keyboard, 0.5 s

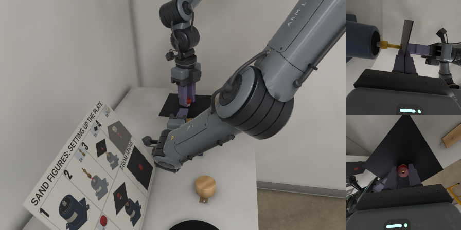R 25 452 856, 0 100 -1, 70 0 72, 29. L 10 472 799, 21 -6 97, -2 -100 -6, 6. Base. Camera 640, -3 51 86, 100 5 0

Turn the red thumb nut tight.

R> a1 e59 x29 L> x6
